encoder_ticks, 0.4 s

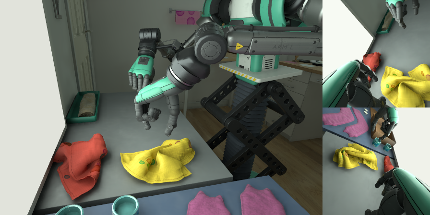R joints 46 16 -49 102 46 -77 -8, 457 69 855, 1 -1 -100, 42 91 -1, 36, tips 15 10 124, 15 78 126, 6 44 74, -10 40 66, -22 39 60. L joints 18 75 -17 108 89 -55 -25, 473 326 868, -1 0 -100, -75 66 0, 23, tips 15 -20 124, 15 -74 125, 6 -43 74, -10 -40 66, -21 -39 60. Torso joints 239. Base. Camera 562 718 1089, -22 -89 -39, -97 23 2
2568,2230,1485,3210,2572,1177,1959,36,15,10,124,15,78,126,6,44,74,-10,40,66,-22,39,60,2250,2897,1857,3275,3056,1425,1768,23,15,-20,124,15,-74,125,6,-43,74,-10,-40,66,-21,-39,60,239,0,0,2048

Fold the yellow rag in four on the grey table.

2561,2170,1447,3193,2468,1178,2070,23,15,18,124,15,70,125,6,44,73,-10,40,65,-22,39,60,2379,2771,1793,3170,3067,1296,1583,25,15,-19,124,15,-75,125,6,-43,74,-10,-40,66,-21,-39,60,239,0,0,2048
